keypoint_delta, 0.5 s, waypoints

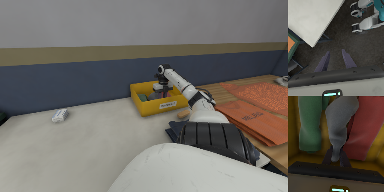R 128 429 653, 1 100 -2, 94 0 34, 26. L -398 238 -258, -10 98 15, 91 15 -40, 51. Base. Head -66 29. Camera 460, 0 48 88, 100 0 0

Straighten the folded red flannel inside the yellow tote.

R501502499504499500495499497 B500500500
